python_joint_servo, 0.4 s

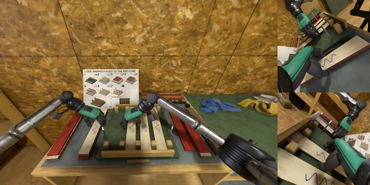R joints 60 22 -57 88 81 -73 -41, 475 41 435, 1 4 -100, -4 100 4, 46, tips 15 16 125, 21 77 126, 4 77 126, -13 77 122, -28 72 110. L joints 49 50 -38 82 98 -85 -72, 498 249 421, -1 -4 -100, 0 100 -4, 47, tips 15 -16 124, 21 -77 126, 4 -77 126, -13 -77 121, -28 -79 109. Torso joints 274. Base. Head 0 26. Camera 134 0 871, 85 0 -52, 0 -100 0
right.servo_j([1.050, 0.391, -1.003, 1.537, 1.412, -1.277, -0.717])
right.gripper.move(0.046)
right.move_thumb(0.015, 0.016, 0.125)
right.move_index(0.021, 0.077, 0.126)
right.move_middle(0.004, 0.077, 0.126)
right.move_ring(-0.013, 0.077, 0.122)
right.move_little(-0.028, 0.072, 0.110)
left.servo_j([0.853, 0.870, -0.667, 1.434, 1.707, -1.490, -1.250])
left.gripper.move(0.047)
left.move_thumb(0.015, -0.016, 0.124)
left.move_index(0.021, -0.077, 0.126)
left.move_middle(0.004, -0.077, 0.126)
left.move_ring(-0.013, -0.077, 0.121)
left.move_little(-0.028, -0.079, 0.109)
torso.move(0.274)
base.move(0.000, 0.000, 0.000)
head.move(0.000, 0.452)

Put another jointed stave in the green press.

right.servo_j([1.050, 0.391, -1.004, 1.537, 1.412, -1.278, -0.716])
right.gripper.move(0.060)
right.move_thumb(0.015, 0.009, 0.124)
right.move_index(0.021, 0.085, 0.126)
right.move_middle(0.004, 0.084, 0.126)
right.move_ring(-0.013, 0.084, 0.122)
right.move_little(-0.028, 0.084, 0.110)
left.gripper.move(0.028)
left.move_thumb(0.018, -0.048, 0.116)
left.move_index(0.020, -0.060, 0.122)
left.move_middle(0.005, -0.068, 0.123)
left.move_ring(-0.012, -0.072, 0.121)
left.move_little(-0.028, -0.074, 0.109)
